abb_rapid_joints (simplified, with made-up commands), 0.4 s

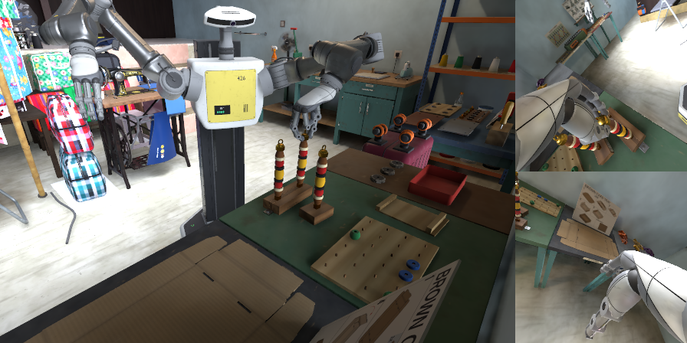R joints 29 147 -46 117 -33 33 162, 424 -472 1079, 0 0 -100, 100 0 0, 104, tips 9 -10 133, 25 112 135, 7 113 135, -11 113 131. L joints 99 61 -79 105 123 -55 -25, 612 87 1007, 1 1 -100, -9 100 1, 17, tips 16 -33 134, 26 -66 135, 7 -67 135, -11 -47 60. Torso joints 586. Base. Camera 1362 -344 1305, -84 32 -44, 35 94 1
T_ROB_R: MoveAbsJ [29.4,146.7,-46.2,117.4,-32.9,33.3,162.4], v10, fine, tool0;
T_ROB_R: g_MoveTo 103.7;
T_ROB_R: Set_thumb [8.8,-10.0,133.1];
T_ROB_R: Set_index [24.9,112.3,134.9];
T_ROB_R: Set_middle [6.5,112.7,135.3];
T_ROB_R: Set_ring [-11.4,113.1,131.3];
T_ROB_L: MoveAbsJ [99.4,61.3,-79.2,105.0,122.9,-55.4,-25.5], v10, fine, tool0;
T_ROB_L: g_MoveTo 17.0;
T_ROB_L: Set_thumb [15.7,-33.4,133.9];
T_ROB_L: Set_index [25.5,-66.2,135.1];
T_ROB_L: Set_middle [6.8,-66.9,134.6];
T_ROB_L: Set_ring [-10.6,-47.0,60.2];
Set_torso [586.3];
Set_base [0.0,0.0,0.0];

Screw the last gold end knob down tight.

T_ROB_R: MoveAbsJ [29.6,146.8,-46.3,117.3,-32.8,33.6,162.3], v10, fine, tool0;
T_ROB_R: Set_thumb [8.8,-9.9,133.1];
T_ROB_L: MoveAbsJ [94.1,46.0,-66.6,80.1,136.5,-93.9,-75.8], v300, fine, tool0;
T_ROB_L: g_MoveTo 2.2;
T_ROB_L: Set_thumb [15.8,-44.4,130.8];
T_ROB_L: Set_index [24.4,-59.7,133.5];
T_ROB_L: Set_middle [6.8,-62.4,133.0];
Set_torso [584.8];
